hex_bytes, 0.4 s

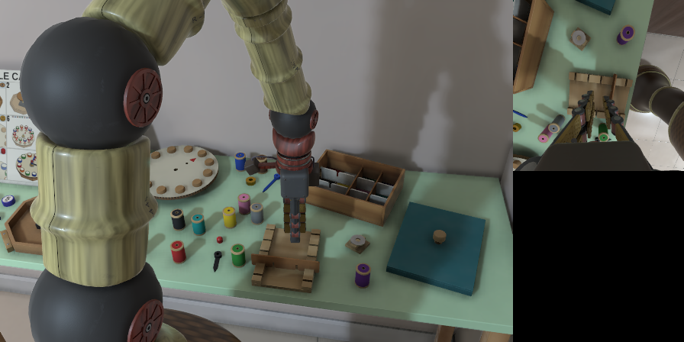R 39 753 779, 0 100 0, -4 0 -100, 18. Base. Camera 843, -3 61 79, 100 5 0

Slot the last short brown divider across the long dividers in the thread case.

70B9708227FC7FC9D2DD1800800800
